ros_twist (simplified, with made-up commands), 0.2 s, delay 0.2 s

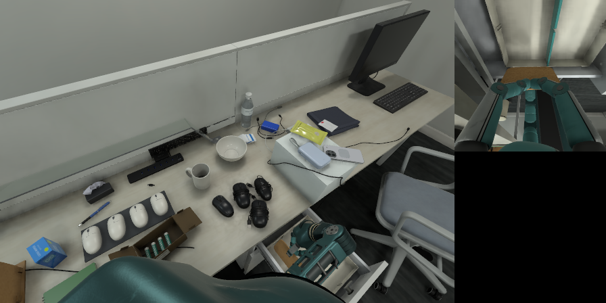R 402 -8 702, -30 7 -95, -69 -71 16, 1, tips 0 -7 151, 6 4 151, -11 6 152. Base. Head 41 49. Camera 89 51 1511, 49 43 -76, 66 -75 0

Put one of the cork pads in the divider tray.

twist: {linear: {x: 0.000, y: 0.001, z: -0.003}, angular: {x: 0.00, y: 0.00, z: 0.00}}
gripper: {position: 0.000}
thumb: {thumb_x: 0.000, thumb_y: 0.000, thumb_z: 0.000}
index: {index_x: 0.000, index_y: 0.000, index_z: 0.000}
middle: {middle_x: 0.000, middle_y: 0.000, middle_z: 0.000}
cmd_vel: {linear: {x: 0.000, y: 0.000}, angular: {z: 0.00}}
head: {pan: 0.00, tilt: 0.00}
